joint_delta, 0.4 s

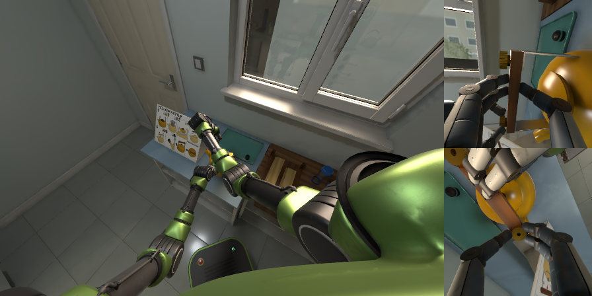R joints -13 36 67 -41 -102 -97, 670 -152 202, -1 0 -100, -19 98 0, 16, tips 0 -18 145, 12 15 146, -12 15 147. L joints -35 13 77 13 -49 -19, 597 -202 170, 65 -75 -14, -9 10 -99, 11, tips 0 8 141, 12 -20 146, -12 -20 146. Torso joints 707. Base. Head -18 52. Camera 103 -22 926, 58 -19 -79, -31 -95 0

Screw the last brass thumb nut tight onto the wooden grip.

R524407654663748034497t500503500i500498500m500497499 L500501491497494501489t500485491i500522492m500524490 B500500500
